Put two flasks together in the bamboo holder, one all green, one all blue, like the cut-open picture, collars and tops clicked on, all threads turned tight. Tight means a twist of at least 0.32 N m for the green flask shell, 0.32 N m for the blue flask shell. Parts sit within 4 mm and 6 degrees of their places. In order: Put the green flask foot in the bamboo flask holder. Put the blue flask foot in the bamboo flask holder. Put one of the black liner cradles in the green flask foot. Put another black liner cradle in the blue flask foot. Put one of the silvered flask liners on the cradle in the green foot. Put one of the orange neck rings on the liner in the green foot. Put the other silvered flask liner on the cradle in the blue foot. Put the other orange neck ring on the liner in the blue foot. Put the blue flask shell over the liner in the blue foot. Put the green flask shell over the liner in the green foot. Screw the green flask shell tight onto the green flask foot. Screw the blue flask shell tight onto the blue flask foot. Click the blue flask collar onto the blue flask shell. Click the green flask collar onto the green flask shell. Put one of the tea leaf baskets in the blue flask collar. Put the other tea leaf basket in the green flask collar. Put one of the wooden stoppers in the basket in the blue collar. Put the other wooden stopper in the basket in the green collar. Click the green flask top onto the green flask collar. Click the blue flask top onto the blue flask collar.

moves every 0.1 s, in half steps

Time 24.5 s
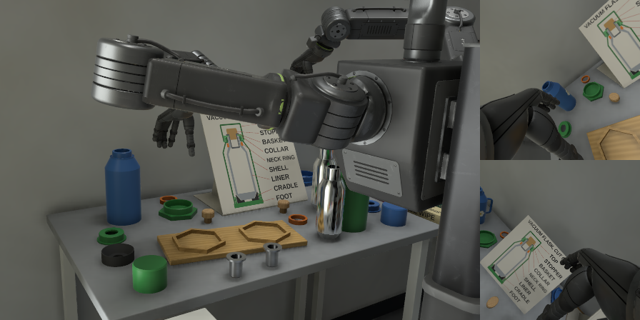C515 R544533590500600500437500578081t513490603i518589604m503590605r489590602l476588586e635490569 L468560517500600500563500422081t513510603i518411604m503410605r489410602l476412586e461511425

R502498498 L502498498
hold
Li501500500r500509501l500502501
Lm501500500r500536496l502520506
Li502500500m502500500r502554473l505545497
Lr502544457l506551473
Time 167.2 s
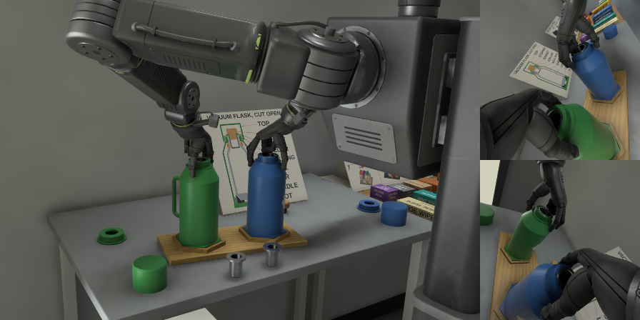C515 R519571529500600500409500541068t511500604i520581605m506581604r491534553l482533548e594503568 L480571513499600499470499405067t512498604i520419605m504420604r492466552l482467548e452494429

R502524500500608500500e376460457 L498526502500606496500
R502526502500610498500e360422435 L500526500501612494500
R504526502500606500500e364410419 L502526498501608494500
R506526503500594500500e384424417 L504524498500596496500r500500501
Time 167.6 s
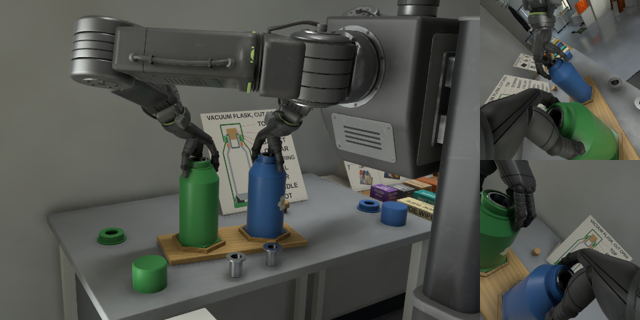C515 R519572529500600500451500587068t503498603i520579605m506579605r491536552l482533548e575492560 L479572514499600500419499441069t522500604i519418605m503420604r492466550l482467548e451505432

R506524501500574500500e417450433 L504522496498576496500
R506524499500548502500e448482458 L504522496498548498500
R504522496500526502500e468502476
Re481510490 L505522494498514500500
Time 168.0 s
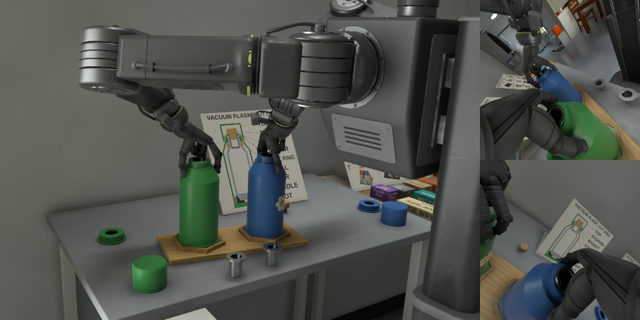C515 R520572530501600500475500597069t501498603i521580605m506579605r491536551l482533548e566484552 L480572514500600501408500462068t526500603i519418605m502421605r492466550l482467548e452508437

hold
hold
hold
R498510496t510509502r500499501e491500493 L503510494t490489501m502507500
R500500496t504504501i500498500m500498500r500500501e493488489 L503502494t495496501i500502500m501503500r500500501
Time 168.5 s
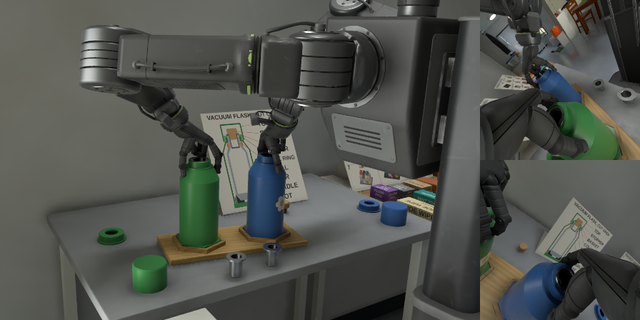C515 R520572530501600500475500597069t501499603i521580605m506579605r491536552l482533548e566484551 L480572514500600500407500463068t526500603i519418605m502421605r492466550l482467548e452508438

R500498496t500499500i500501500m500501500e493488489 L503500494t500501500i500499500m500499500
R501496494m500501500e495486491 L503496494t500501500i500498500
R501476494t501497500i500502500m500502500e498462482 L503478494t500502500i500498500m500498500
R508454501t501497500i500502500m500502500e509434473 L500456498500500500500t500502500i500498500m500498500
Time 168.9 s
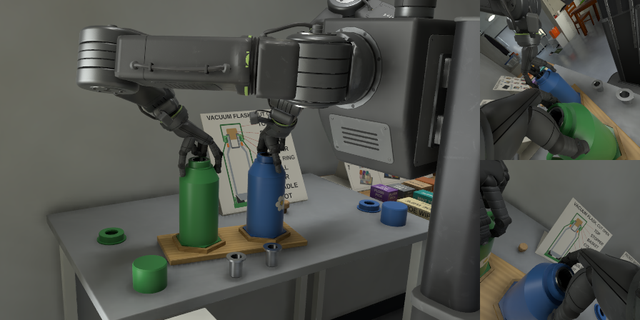C515 R519571529500600500476500597072t500497602i521582605m506581605r491536553l482533548e565481549 L479571514500600500407500464072t527502603i519416605m502419605r492466551l482467548e452508437

R538454524500500500500t501495500i500504500m500504500e539428490 L478438514500482500500t499505500i500496500m500496500
R573472552500496500500t506494500i499506499m500507500r500499501l500500501e574446520 L452434533500460500500t493509500i500495499m502492500r500500502l500500501
R604504578500494500500t509496501r500499502e599478549 L426452552500438500500t490506500m502494500r499500503
R623530594500492500500t509498501i499502500m499503500r500499502l500500501e619512569 L409472563500426502500t490503500i501500500m503497500l500500501
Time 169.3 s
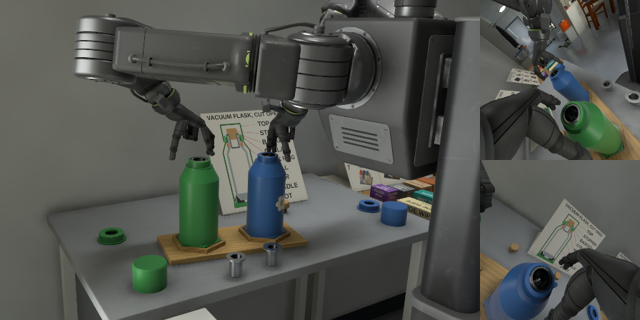C515 R525566534500600500475500597081t504491603i520587605m506587605r491535553l482533549e574471551 L475563516501600500412500453081t523509603i519412605m503413605r492466552l482467548e452503436

R632548599500492500500 L397500561500418502500t493500500r500500502l501500501
R634556597500492500500t503500500l501500501e661558578 L392522555500416502500t496499500r500500502
R635558595500492500500t502500500r500499501e703596574 L389552538502414502500t497499500
R635562593500492500500e738630554 L389580520502418502500l500500501
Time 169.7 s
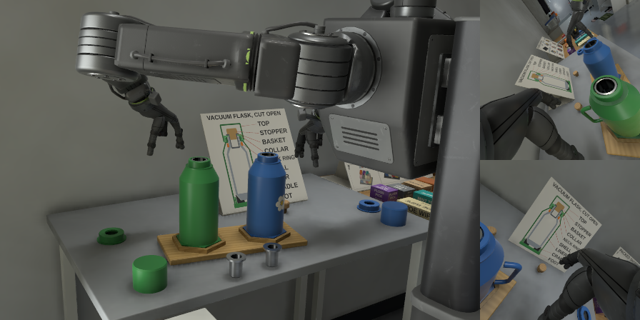C515 R548574552499600500470500595081t512490603i520588605m505588605r491534555l482533550e599479563 L456564527501600499445500417081t514510603i520413605m505412605r492466555l482467549e452503438

R637566595500492498500e756644517 L395606503502424502500
R636572597502494498500e748638476 L403624488502430502500
R634574597502494500500e724624440 L408636478502434502500
R633576595502494500500 L410640472502438502500
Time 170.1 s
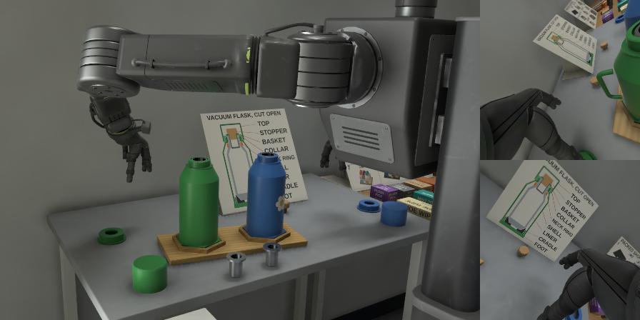C515 R568585567500600499465501594081t512490603i520588605m505588605r491534556l482533550e639501563 L440582527501600499482500402081t513509603i520413605m505412605r492466555l482467550e452510439

R631578594502492500500 L414638473502442502500
R631578594502492500500 L422630476500448504500
R627578592502492500500e580542432 L444610482500462504500e518562534
R617574587502494500500e549528453 L467586488
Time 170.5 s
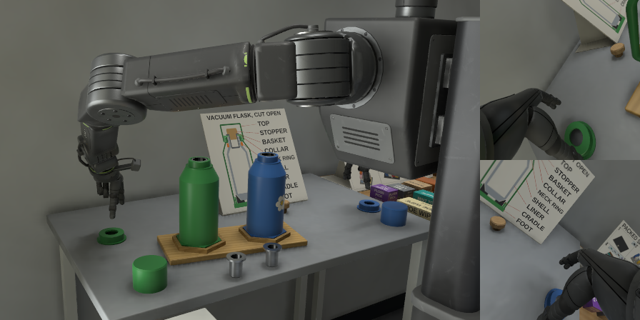C515 R589597582500600499461500592081t512490603i520588605m505588605r491534556l482533550e660511550 L428602524501600500511499401081t513509603i520413605m505412605r492466555l482467550e454520442

R588570564e516518482 L487554493
R554560540e491512505 L497530494500496502500
R522542516e487514511 Le506510505
hold
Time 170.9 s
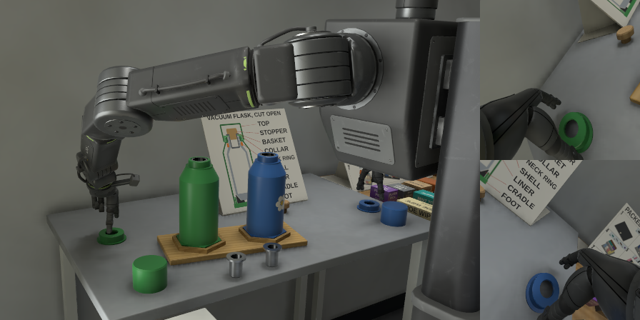C515 R600607590500600500459500591081t512490603i520588605m505588605r491534556l482533550e662513548 L426609523500600500515500401081t513509603i520413605m505412605r492466555l482467550e455525444

R502508498 L500500498
hold
hold
hold
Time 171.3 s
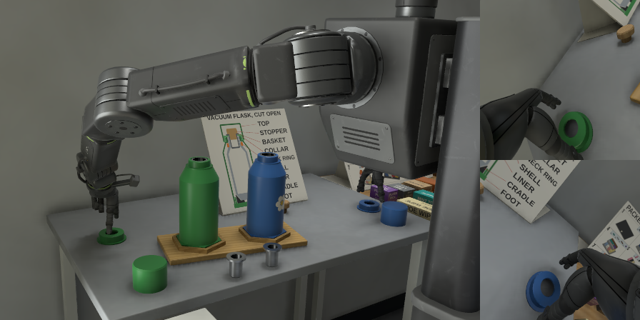C515 R600609591500600500460500592081t512490603i520588605m505588605r491534556l482533550e662514548 L426609523500600499515499401081t513509603i520413605m505412605r492466555l482467550e456525445

hold
R500510498 L500510498
R500522498 L500522498
R500534498 L500534498
R500538498 L500538498
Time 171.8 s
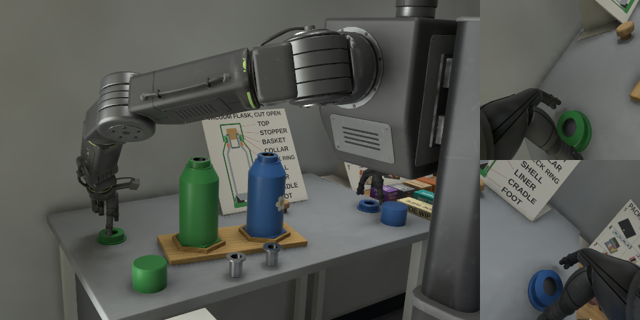C515 R600612591500600500460500591081t512490603i520588605m505588605r491534556l482533550e660515549 L426612523500600499515499401081t513509603i520413605m505412605r492466555l482467550e456527445

R500528498 L502528498502498500500
R500516498
hold
hold
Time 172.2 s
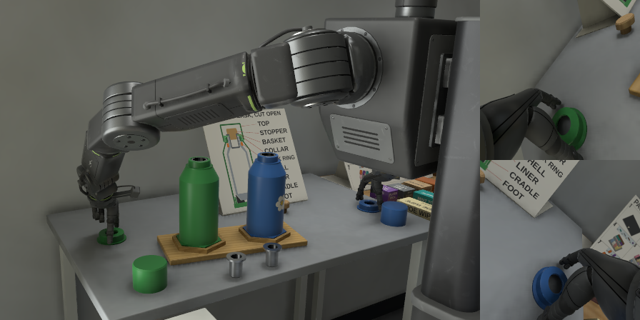C515 R600615591500600500460500592081t512490603i520588605m505588605r491534556l482533550e658516551 L426616523500600500516500401081t513509603i520413605m505412605r492466555l482467550e458531446

L500500496
hold
hold
R500500498t500510501i500493501m500494500 L500500498t500490501i500505500m500507500
R500502498t500515501i500487501m500489500 L502502498t500485501i500511500m500512500
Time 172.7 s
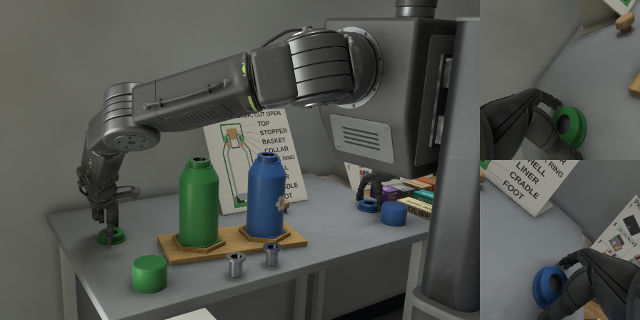C515 R600616591500600500460500592081t512492604i520586605m505587605r491534556l482533550e658517551 L426616523500600500516500401081t513507604i520414605m505413605r492466555l482467550e458531446

Rt500515501i500487500m500488500 L502504498t500486501i500510500m500513501
R500502498t500512500i500490500m500488500 Lt500488500i500506499m500513501
Rt500513500i500489500m500488500 Lt500487500i500507499m500512500
Rt500501500i500501500m500488500 Lt500499500i500511500m500500499
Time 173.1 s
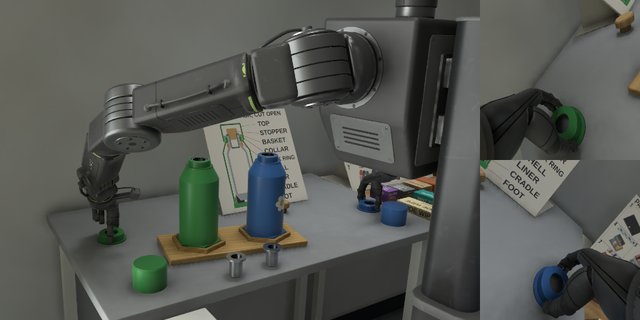C515 R600616591500600500460500591054t512506605i520573606m505572606r491534556l482533550e658517551 L426616523500600500516500401054t513494605i520427605m505427606r492466555l482467550e458531446

Rt501506500i500499500m500499500 Lt500499500i500502500m500501499
Rt501515499i499496500m500498499r500500498l500500498 Lt500490499i499499500m500503499l500500499
Rt501524498i499492500m500495499 Lt501481498i499502500m500507499r500500498l500500498
R500496498i499491500m500492499r500500497l501500498 L500494498t501478498i499507500m500510499l501500498
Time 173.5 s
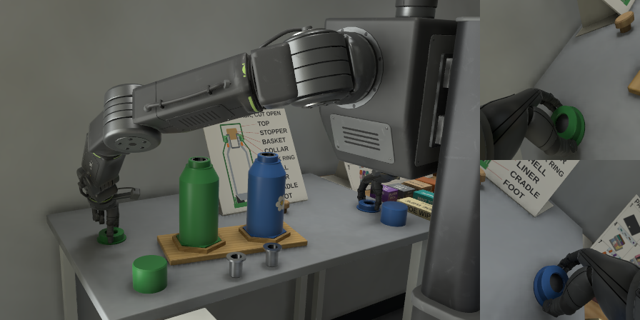C515 R600616591500600500460500591053t513508605i520574606m505574605r491534554l482533548e658517551 L426616523500600500516500401054t513492604i520426605m505426605r492466554l482467549e458531446

R498474498500498500500t501520498i500490500l501500498 L502472498t501481498r500500497l501500498
R493446493500496500500m500490498r500500498 L506442501t501481498i499510500m500512499l501500498
R467414472500486500500r500500498l500500498 L525402507r500500498e475398487
R439392449500476500500r500500498l500500498 L549372511r500500498l500500498e473374487
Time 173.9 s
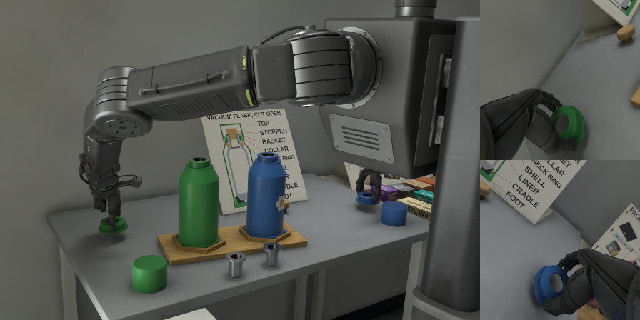C515 R599610590500600500458500591053t513508605i520574606m505573605r492533552l483533547e661515549 L427609524500600500516500401053t513492604i520426606m505426605r492466552l483467547e455525445

R413382430500468500500e522488480 L569352511e478366478
R402380421500462500500m500491499r500500498l500501498e509486491 L581344513r500500498l500500498e486388462
R395378414500460500500 L585340515e491416453
R393378414500458500500 L587338517r500499498l500499498e495436453
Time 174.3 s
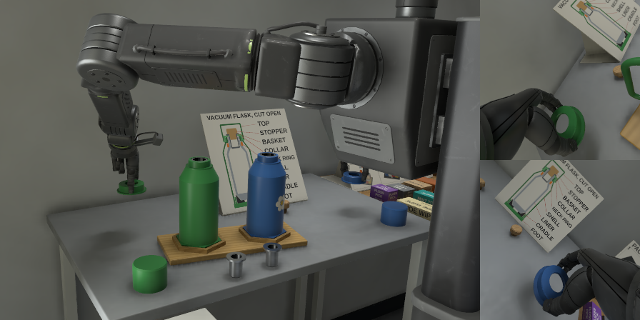C515 R582588577500600501440499580053t513508605i520574606m505574605r492533549l482534544e664512546 L440583527500600500516500401053t513492605i520427606m505426605r492466550l482467545e452505439

R391378412500458500500r500501498l500501499 L591340514e500436464
R389382412498458500500 L598348506e505430472
R385392407498456500500 L616372484
R380404403498452500500 L633404458i500508500r500499499l500499499
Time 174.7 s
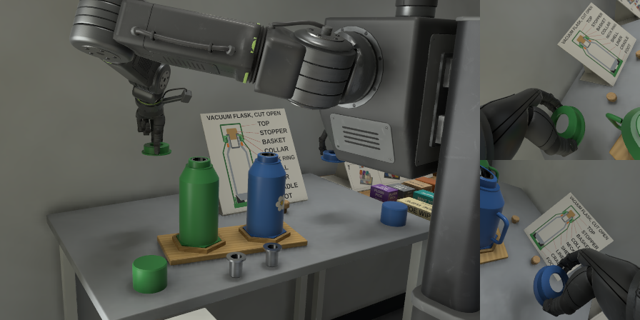C515 R564570563500600500423500564053t513508605i521574606m505574605r492534548l482535543e658510552 L456560527500600500516500401053t513492605i520427606m505426605r492466548l482466544e453494433

R372422396500450500500 L642444433
R367438391500448500500i498489500r500501499l500501499e359472575 L639476420
R361454389500448500500e336470569 L610504429
R359462388500448500500e325470556 L576520448
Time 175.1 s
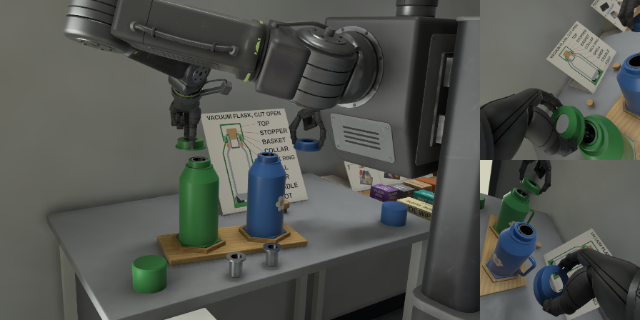C515 R543560547501600501408500539053t513508605i520574606m505574605r492535547l481535542e637506564 L476556516499600501516501401053t513492605i520427606m505426605r492465548l482465543e453491426

R361468391500448502500e325472540 L541524470e499506494
R368472395498450502500 L520518486e500504504
R398488417498460502500 L509510493
R430506440498474502500 L506504497
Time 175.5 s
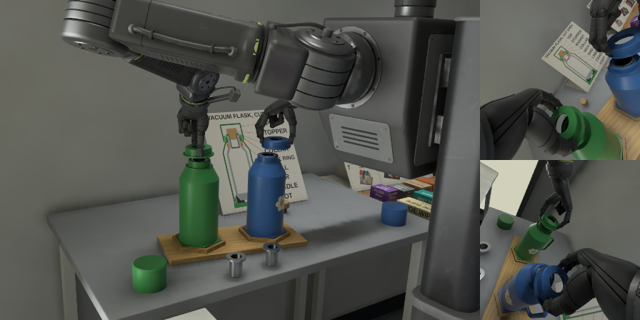C515 R524557533501600500401501517053t513508605i520574606m505574605r492535547l481535542e611502569 L479559514500600500516500401053t513492605i520427606m505426605r492465548l482465543e453492425

R463514468500486502500
R483514486
hold
hold
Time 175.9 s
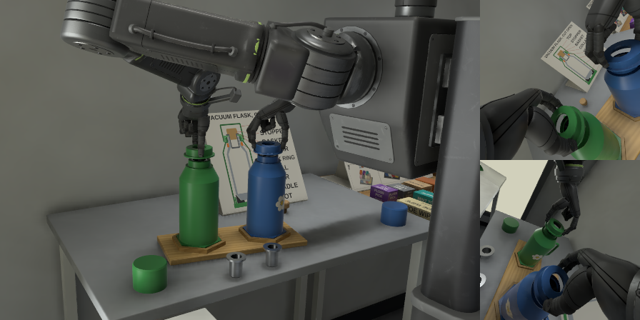C515 R519559529501600500401501510053t513508605i520574606m505574605r492535547l481535542e604503569 L480559514500600500516500401053t513492605i520427606m505426605r492465548l482465543e453492425

hold
R502500498500500502500t500519498r500501500
hold
hold
hold
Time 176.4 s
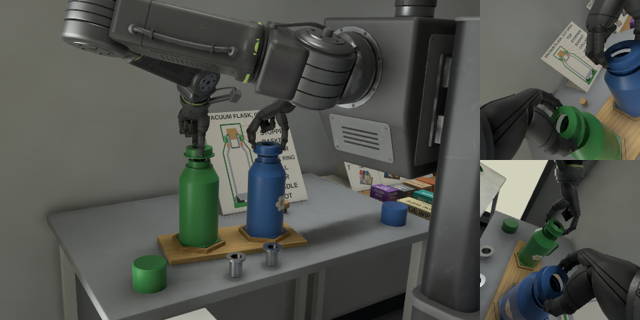C515 R519559529500600500401500510053t512508605i520574606m505573605r492536547l481535542e604504569 L480559514500600500516500401053t513492605i520427606m505426605r492465548l482465543e453492425

R502508502498500500500 L502510498500500502500
R504520504 L502522496502502504500
R504528504 L502532496
R504530502498500502500 L502532496
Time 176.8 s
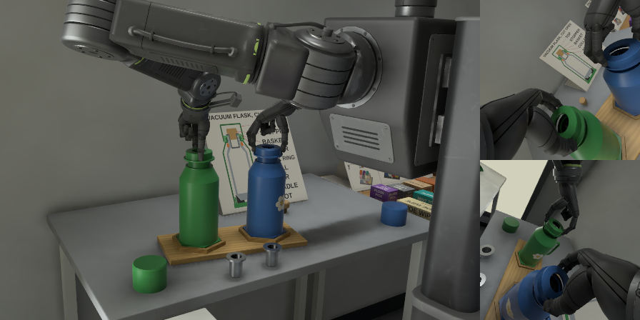C515 R519562529500600499401500510053t512508605i520574606m505573605r492536547l481535542e605505569 L480562513499600500515501401053t513492605i520427606m505426605r492465548l482465543e452494426

R502522500 L502524498
L502512498
R502504498500500500500
hold
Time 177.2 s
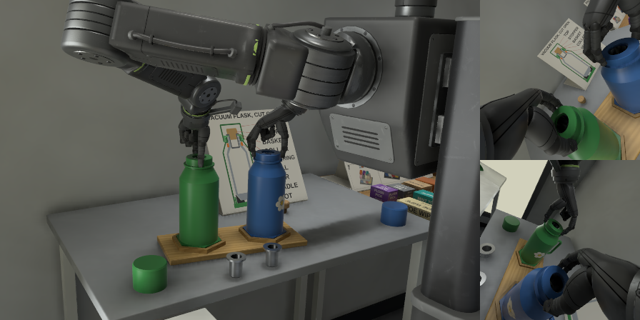C515 R519564530499600499401499510053t512508605i520574606m505573605r492536547l481535542e605507569 L480565513498600501515501401053t513492605i520427606m505426605r492465548l482465543e452496426

hold
hold
R502506500t503531493i499484498m500485497r500500501l501499501 L502506498t502469493i498515499m500517496
R502512500t504543486i499477497m500478495 L502512498t504456485i498522497m500524493
R502518500t505544485i499476497 L502518498t504455485i498523497r499499500
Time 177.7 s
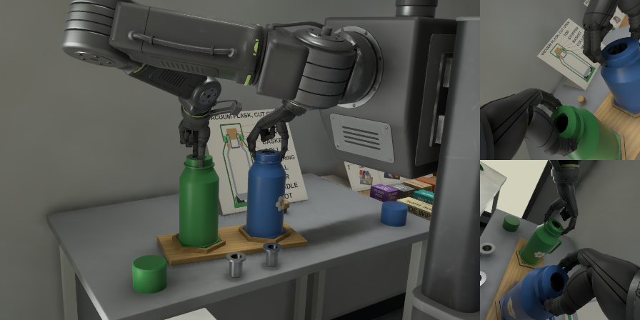C515 R520565529499600499401499510052t511509605i520573605m505573605r492536548l482535543e605507569 L480565513498600501515501401052t513491604i520427605m505427605r492465547l482465543e452496426

R502524500t505544484i498475496m500477494r499500499 L500522500t504455484m499525493
R500526500l500501500 L500526500r500499499
R500528500t505544484i498476497 L500528500m499524494
L498528500
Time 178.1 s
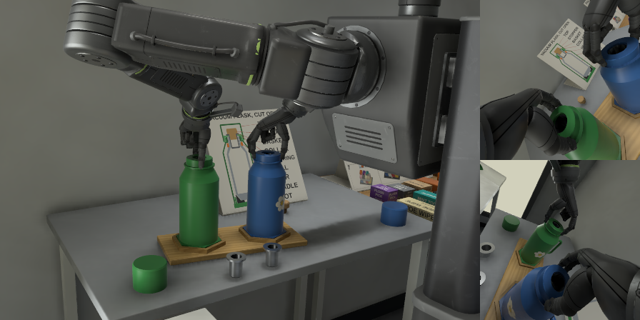C515 R520566529498600499401498510051t511509604i520573605m505573604r491536547l482535543e605508569 L480566513498600502515502401051t513491604i520427605m504427605r492464547l482465543e452497427

Rt506544485i498477497m500478495 L498524498
R500512500t506542486i498478497m500479496 L498514498t504458486i499522497m501523495
R500502500t505540487i498479497m500480496 L498504500
R500494500t505539489m500481497 L498496500t504460487i499520497m501522495
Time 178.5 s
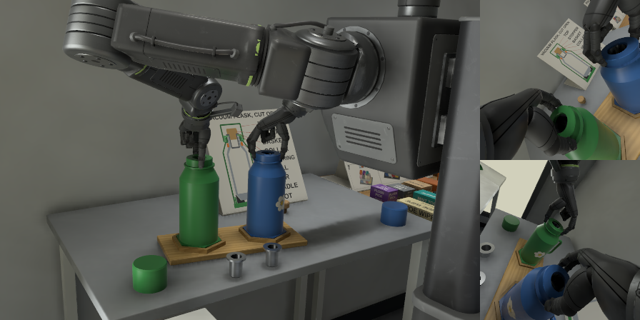C515 R519565530499600499401499510051t511509604i521573605m505573604r491536547l482535543e605509569 L480566513498600501515502401051t513491604i520427605m505427605r492464547l482465543e452497427

R502488500t505538489i498480498 L500490498t503460488i498520498
R502488498t505536490i498481498m500482497 L500490498t503461488i498518498m500520496
Rt504534491i498483499m500484497 Lt502462489
Rt504533492 Lt502464490i498517498m499519496
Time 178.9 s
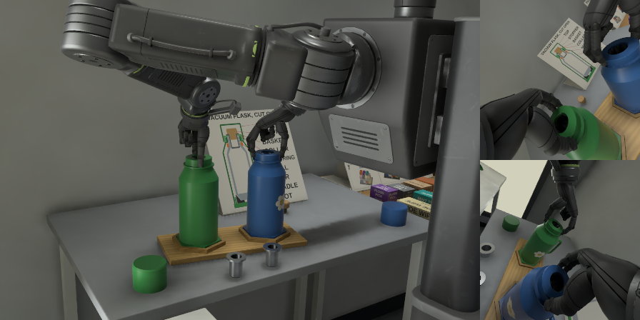C515 R519565530500600499401500510052t511509604i521574605m505573605r491536547l482535543e605508569 L480565514499600500515501401052t513491604i520427605m505427605r492464547l482465543e452496426

Ri498483499
Lt502465491
Rt503535491i498482498m500483497
Rt503537490i498480498m500482496
R502500498t501520497i499490500m500491499 L502498498t500482498i500508500m500510499
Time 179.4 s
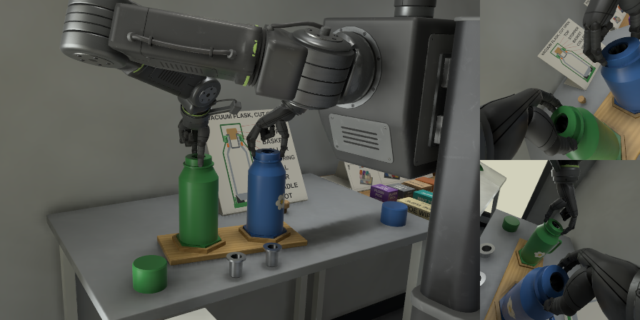C515 R519564530499600499401500510052t511509604i520574605m505573605r491536547l482535543e605508569 L480565513499600501515501401052t513492605i520427605m504427605r492464547l482465543e452496426

R502504498t501500500i500500501m500499500 L504502498t500499500i500500501m500500501
Rt500499500i500501500m500501500 L504504498t500501500i500499500m500499500e501496508
R504502498t500499500i500502500m500501500 Lt500501500i500499500m500499500
R503488494t500499500i500502500m500502500e496486500 L500488496500498500500t500501500i500498500m500498500e503496506
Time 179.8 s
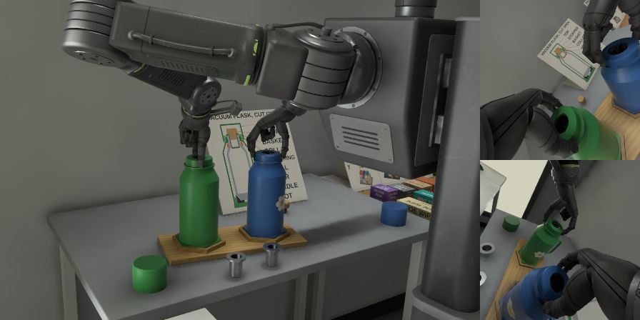C515 R520565530499600499401500510057t511506604i521576606m505575605r491536547l482535543e605508569 L480565513498600501515501401057t513495605i520425606m504425605r492464547l482465543e452496426

R503464488t501499500i500503500m500503500 L499462492t500501500i500497500m500497500e503478486
R505454456500496500500t501491499i500508500m500509500r500500502l500498502 L495432473500492500500t500509499i500492500m500492500r500501503l500501503
R508464408502490500500t501487499i500511499m500512500r500499503l500499502 L488406446500484500500t500513499i500489499m500487499
R511504376502486498500t501490500m500508500r500498506l501498504 L485400430498480498500t499510500m501491500r500502506l500501505
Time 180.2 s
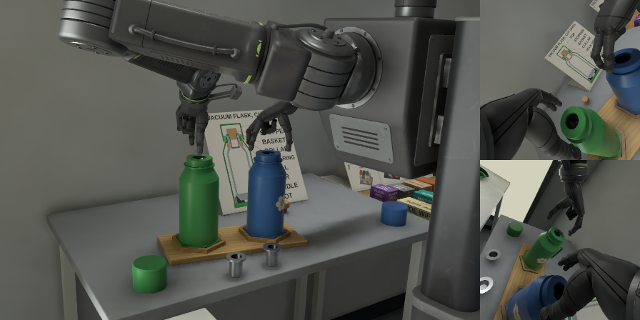C515 R520559522499600499400499507077t512496604i521586605m505585605r491535549l482534545e603504569 L478555509498600501521501402077t513505604i520415605m504414605r492465550l482466545e453492421

R512562373502486498500t500496501i499502500m500502500l500500503e405546484 L485414432498480498500t499504500i500497500m501497500r500500503
R510614388500488498500i499498501m500498500r500500503l500500502 L489440449498486498500t500499500i500502500m501502500r500499503
R510646411500490500500i499496500m500497500r500500502l500500501 Lt500498500m500504500r500500502l500500501
R510660427500490502500i500497500l500500501 Ll500500501
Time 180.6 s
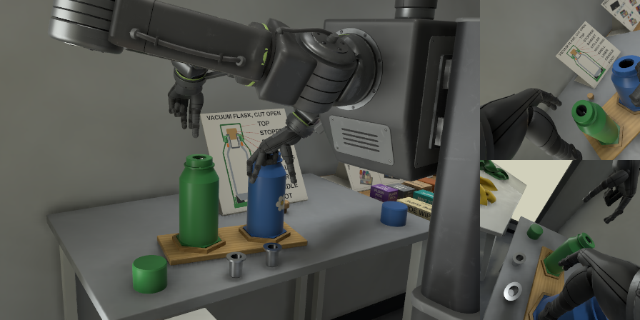C515 R521573506501600500400501502078t512494605i520585606m505585605r491534553l481534547e588515566 L476546501499600501528501404077t513505604i520416605m505415605r492465553l481466548e455491409

R511664435500492502500r500500502l500500501e464628460 Lr500502502l501501502
R510648447500494502500l500500501
R508620463i500504498l501500501
R506582479
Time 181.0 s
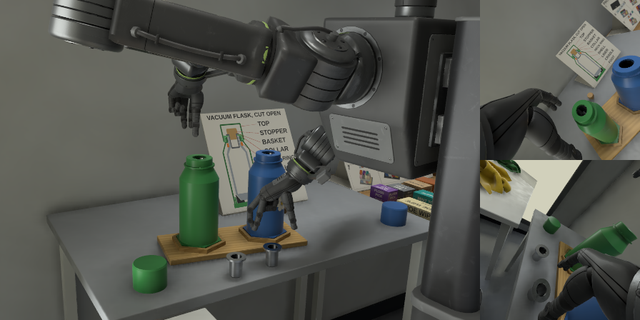C515 R522599496500600500400500498075t512494605i519581607m505584605r491534555l482534549e583533560 L476545501499600500528500404076t513505604i520416605m505416605r492467555l482467550e455490409

R505548492500498500500
hold
Rl500499501
hold
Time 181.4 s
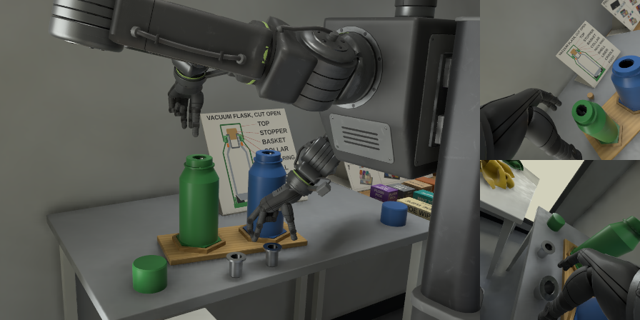C515 R522603496501600500400501497075t512494605i519581607m505584605r491534555l482533550e584538559 L476545501499600500528500404076t513505604i520416605m505416605r492467555l482467550e455490409

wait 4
R502498502 L504498500
hold
hold
hold
R504508498
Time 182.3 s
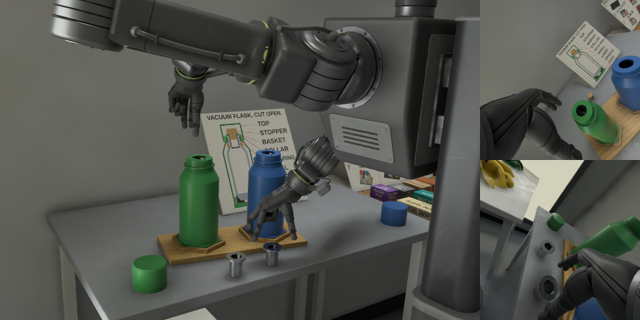C515 R522603496501600500400501497076t512494605i519581607m505584605r491534555l482533550e584537559 L477545501499600500528500404076t513505604i520416605m505416605r492467555l482467550e455490409

R504518498
R504528498
R502530500
R502522500
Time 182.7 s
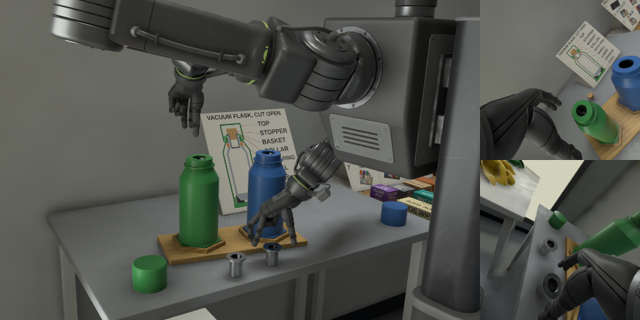C515 R522606496501600500400501497076t512494605i519582607m505584605r491534555l482533550e585540558 L477545501499600500528500404076t513505604i520416605m505416605r492467555l482467550e455490409

hold
hold
hold
hold
R502500498t500505500i501500499m500494500
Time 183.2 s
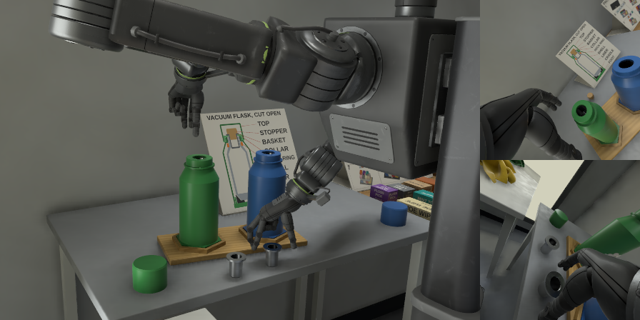C515 R522608496501600500400501497075t512495605i519582607m505583605r491534555l482533550e585541557 L477545501499600500528500404076t513505604i520416605m505416605r492467555l482467550e455490409

R502502498t500510500i501494499m500489500
R502504498t500510500m500488500
R502504500502500502500t500509499i500496498m500488500
Rt500509500i500494499m500488500e494496499
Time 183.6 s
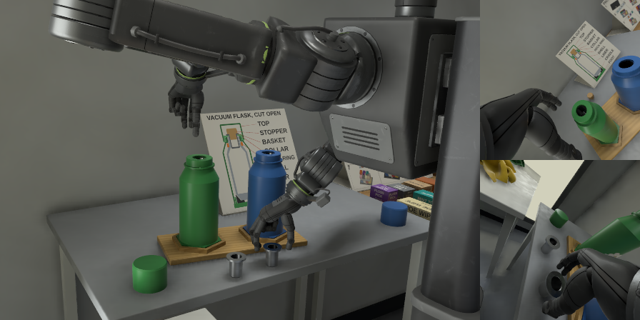C515 R522609496500600500400500497052t512507605i520575605m505569605r491534555l482533550e585541557 L477545501499600500528500404076t513505604i520416605m505416605r492467555l482467550e455490409

R502500500t500510500i500490500m500488500
R502498500500500500500t500511500i500488500m500488500
Rt500510500i500488500
Rt500497500i500488500m500501500
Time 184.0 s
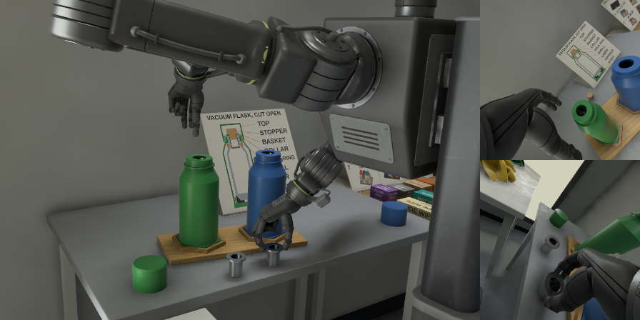C515 R522609496500600501400500497037t512512605i520562606m505561607r491534555l482533550e584540557 L476545501499600500528500404076t513505604i520416605m505416605r492467555l482467550e455490409

R502496498t500502499i500500499m500496498
R502474500t501510498i499500499m500494497r500500498l501500499
R498442502t502515498i499500499m500493498l501500498
R488400515t501512499r500500497
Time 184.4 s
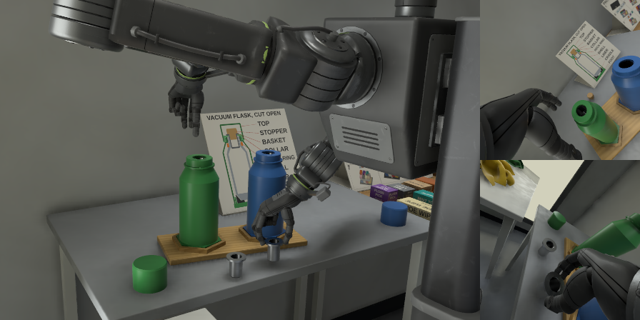C515 R522604496500600500400500497036t513513604i520563605m505560606r491534554l482533549e584539558 L477545501499600500528500404076t513505604i520416605m505416605r492467555l482467550e455490409

R477366526i499495499m500492498l501500498e489404531
R470344537t500512498i499494499m500491497r500500498l501500498e490380533
R463332542t500514497m500490497r500500498e495368530
R463328544t500516497i500494499r500500498l500500498e502362522
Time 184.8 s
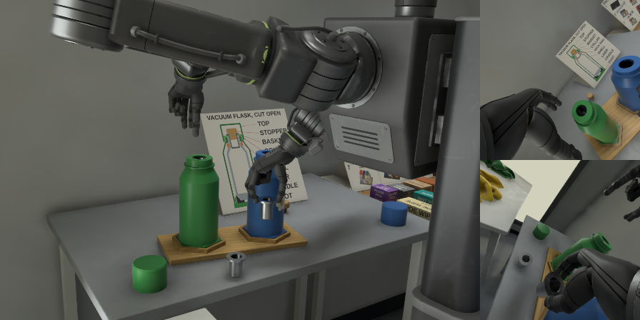C515 R517583501500600501400500497036t513513605i520562605m505560605r491534552l483533547e583522563 L476545501499600500528500404076t513505604i520416605m505416605r492467555l482467550e455490409

R463326548r500500498l500500498e514362518 Le500500502
R470330559r500500498e531370511
R484342575i499494499r500501498l500501498e555388510
R514380598e597424518
